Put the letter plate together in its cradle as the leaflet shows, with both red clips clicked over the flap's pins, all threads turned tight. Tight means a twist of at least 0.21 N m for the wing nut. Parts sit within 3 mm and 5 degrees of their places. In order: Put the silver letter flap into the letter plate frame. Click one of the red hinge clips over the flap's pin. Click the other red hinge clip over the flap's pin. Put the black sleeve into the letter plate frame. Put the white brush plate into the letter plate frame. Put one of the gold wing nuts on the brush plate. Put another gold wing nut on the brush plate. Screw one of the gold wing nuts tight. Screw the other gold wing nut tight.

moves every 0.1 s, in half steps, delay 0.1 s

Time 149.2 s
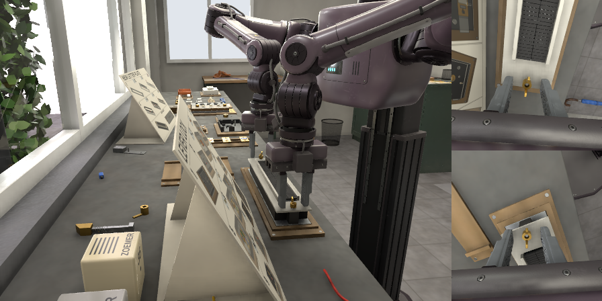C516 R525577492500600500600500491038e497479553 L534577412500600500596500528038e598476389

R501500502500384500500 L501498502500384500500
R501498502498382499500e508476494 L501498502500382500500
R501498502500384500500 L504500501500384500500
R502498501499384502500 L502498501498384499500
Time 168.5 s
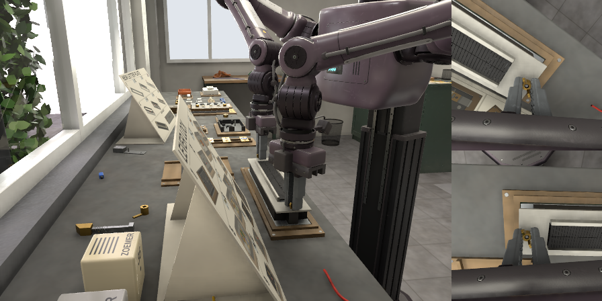C516 R526577492500600500512500401011e505458544 L534577412500600500547500412011e599485386

R501500504500616500500e487522509 L501500502500616500500e489482507
R501500504501618498500 L501500502500616500500
R501500504501618498500 L501498502500616500500
R501500504500618500500 L501498502500616500500e491480508
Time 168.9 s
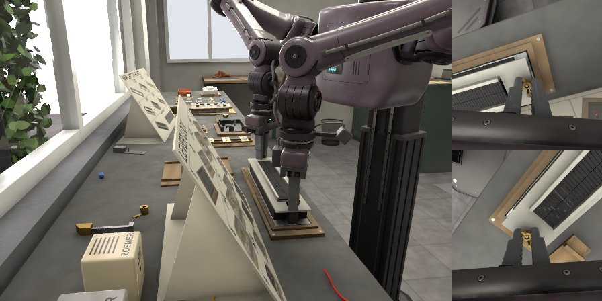C516 R525577491500600499431500428011e502463547 L534577412500600500462500407011e598481387

R501500504500616500500 L501500502500616500500
R503500505501618498500e489524509 L501500502500616500500
R503500505501618498500 L501500504500616500500
R503500505501618498500 L501500504500618500500
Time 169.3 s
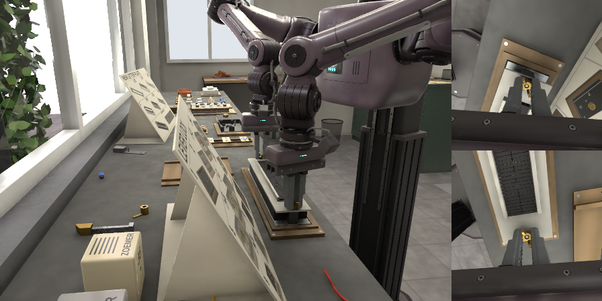C516 R525578491500600499400500508011e500468549 L534577412500600500404500470011e597476389

R505500506501616498500e492522506 L503500505500616500500e495498503
R505500506501616498500 L503500505500616500500
R505500506501618498500 L503500503500616500500e496506501
R505500504501618498500 L503500503500616500500
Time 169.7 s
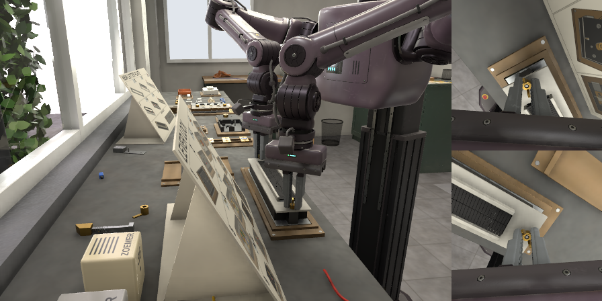C516 R525578492499600499443500582011e498473551 L534577412500600500417500556011e596474390

R507500504501618498500e495520503 L503500503500616500500e496502501
R505500504501618498500e495518503 L503500503500616500500
R505500504501616498500 L501500502500616500500e493502502
R504500501501616498500 L501500502500616500500e496510499
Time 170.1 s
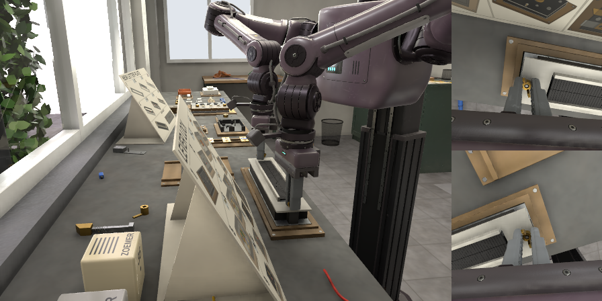C516 R525578492499600500528500596011e497477552 L534578412500600500490500600011e596474390

R504500501501616498500e497514503 L501500502500616500500
R504500501498618499500e500496500 L501500502501616498500e496506501
R504500501498618499500 L502500501501618498500
R502500501500616500500e498512501 L502500501500618500500e496504501
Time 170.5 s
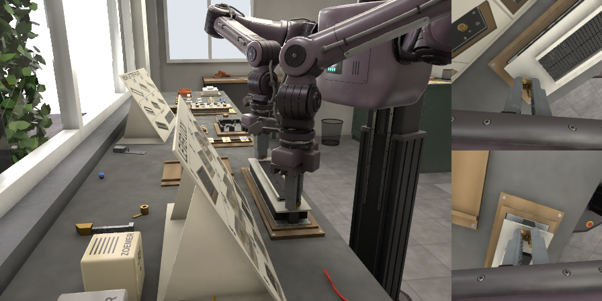C516 R525578492500600500592500539011e496479553 L534578412500600500571500570011e597475390

R502500501500616500500e502494494 L502500501500616500500
R500500500500616500500e501494498 L502500501500616500500e493494504
R500500500500608500527 L502500501500608500527
R500500500500568500500 L500500500500566500500
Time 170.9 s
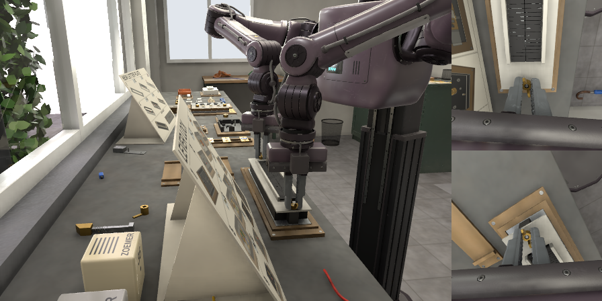C516 R526578492500600500589500454011e496479553 L534578412500600500599500490011e596474390

R500500500500524500500 L500498500500522500500
L500498500500504500500
hold
L501500502
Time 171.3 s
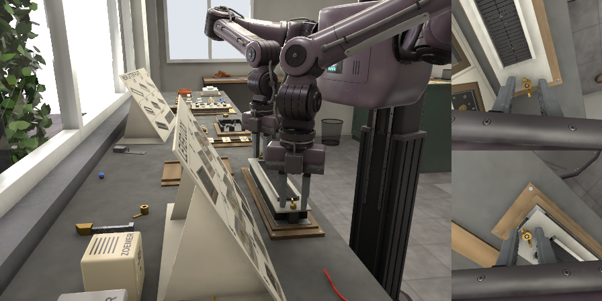C516 R525578492500600500578500437029e496481553 L534578412500600500596500471038e596473390

R503498503
hold
R501498502500492500500 L501498502500492500500
R502498501500452500500e504484495 L502498501500452500500
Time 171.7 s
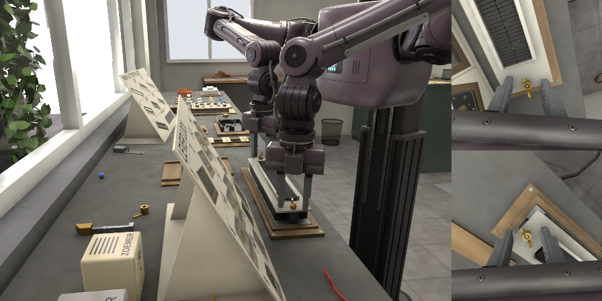C516 R525578492500600500579500438038e496481553 L534578412500600500596500471038e596473390

R502498501498408499500 L502498501500408500500
R501498502500388500500 L502498501500388500500
R499500502499386502500e504482493 L501498502500386500500e499516496
R500500500499386502500 L501498502498386499500
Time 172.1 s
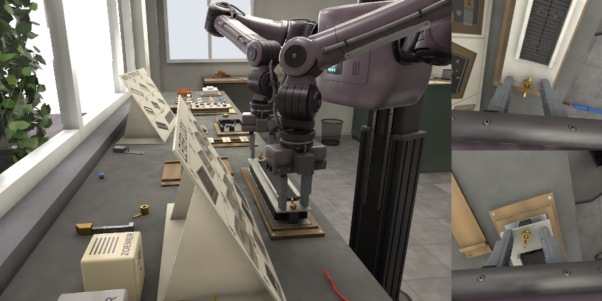C516 R525578492500600500600500502038e497478553 L534578412500600500592500538038e597476389

R502498501500386500500e505480491 L501498502498386499500
R503498503500386500500 L501498502499386502500
R501498502500386500500e506478493 L502498501499386502500
R502500501500386500500 L501500502500386500500
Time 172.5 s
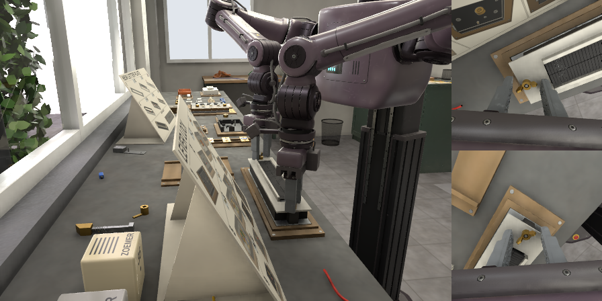C516 R525578492500600500563500577038e498474551 L534577412500600500530500595038e598480388

R499500502500386500500e509476490 L501500502500386500500
R501500502500386500500 L501498502500386500500e495500503
R501498502500394500469 L502498501500394500469e494488505
R501498502498434499500 L502498501498434499500
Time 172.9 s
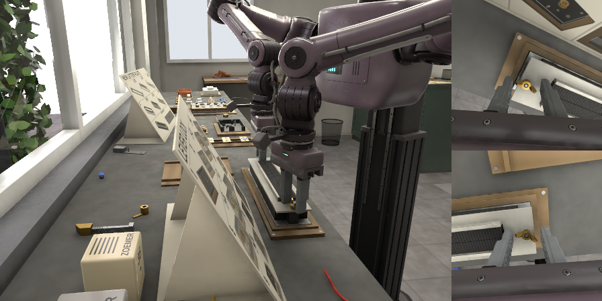C516 R525578492500600500482500598038e500468549 L534578412500600500447500585038e599483387

R501498502498476499500
L499498502500496500500
L499498502
hold
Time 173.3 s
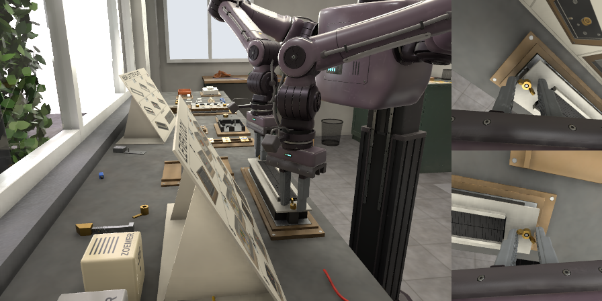C516 R525578492500600500463500593018e501467549 L534578412500600500431500573024e598482387

hold
hold
R501500502500500500495
L501498502500500500495
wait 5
R501500502500542500500 L501498502500544500500
R501500502500582500500 L501498502500588500500
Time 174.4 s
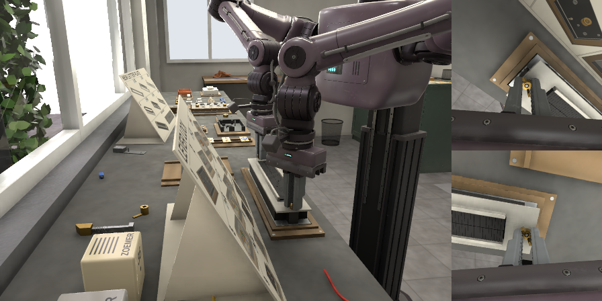C516 R525578492500600500467501594011e501467549 L534578412500600500435500576011e598482387

R501500502502596501500 L501498502500604500500
R501500502502596501500e491520502 L501498502500604500500
R501500502500596500500 L503498503500604500500
R501500504500596500500e494516505 L503498503500602500500e491480508
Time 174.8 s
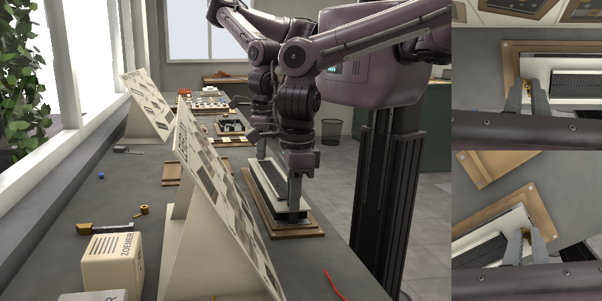C516 R525578492500600500537500593011e499471550 L534578412500600500507500600011e598479388

R501500504500588500500 L503498503500594500500
R501500504502578499500 L503498503500582500500
R501500504502564499500 L504498501500568500500
R501500504501550498500 L504498501500554500500
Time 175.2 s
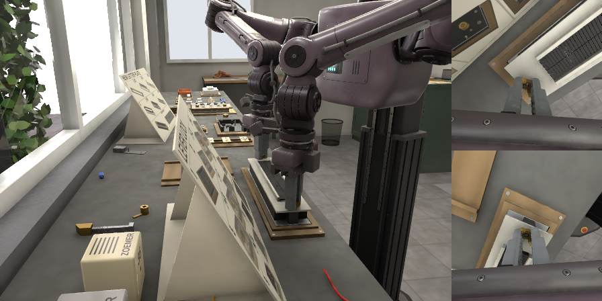C516 R525578491500600500584500555012e498475551 L534578412500600500566500576011e597476389

R501500504500530500500e500502500 L504498501500532500500
hold
hold
hold
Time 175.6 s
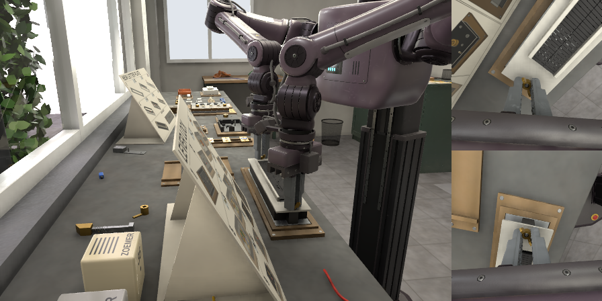C516 R525578492500600499591501541012e497475552 L534578412500600500578500563012e597475389

R501500504502504499526 L503498503498504499526
hold
hold
hold
hold
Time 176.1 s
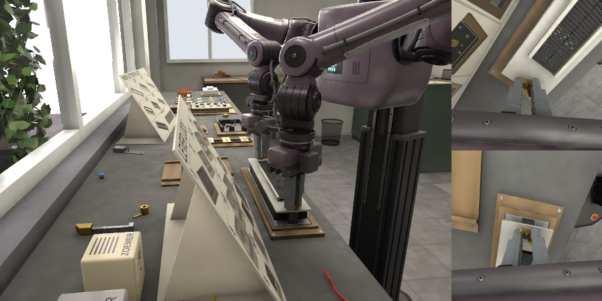C516 R525578492500600500592500540014e497475552 L534578412500600500578500562012e597475389

L500498500
hold
hold
R502488501 L501490502
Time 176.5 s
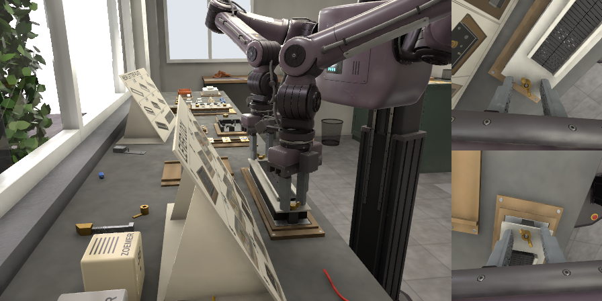C516 R525578492500600500592500539038e497475552 L534578412500600500579500561038e596475390

R501470502 L501470502
R501446502 L501446502
R503424503 L501422502e517460507
R504424501 L503422503
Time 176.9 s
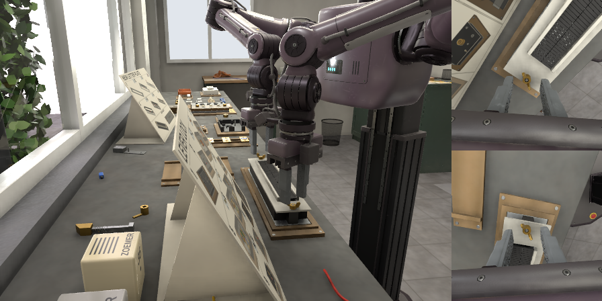C516 R525571492500600500592500539038e498472554 L534572412500600500579500561038e598472390

R501446502e516462511 L503444503
R499470502e513470506 L500470500
L500490500
hold
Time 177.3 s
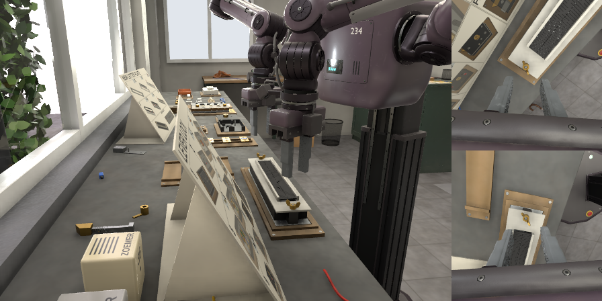C516 R525559492500600500592500539038e501464557 L534559412500600500579500561038e601466391

hold
hold
hold
L502498501
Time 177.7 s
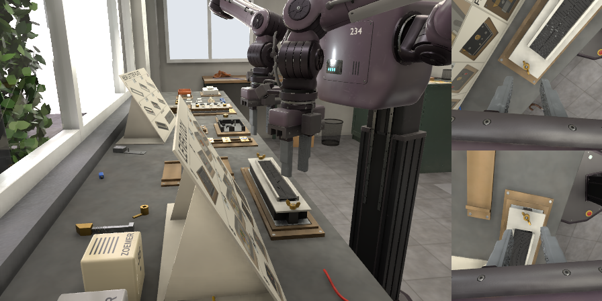C516 R525559492500600500592500539038e501464557 L534559412500600500579500561038e601466391

R504498501 L502498501
hold
hold
hold
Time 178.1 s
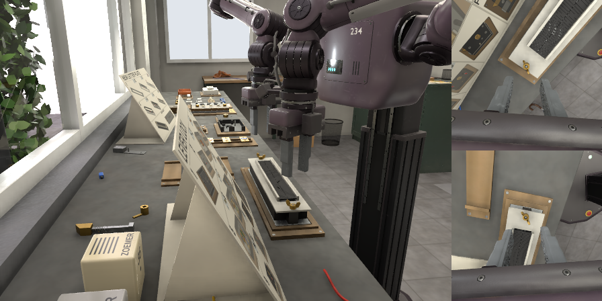C516 R526559492500600500592500539038e501464557 L534559412500600500579500561038e601466391

hold
hold
hold
hold
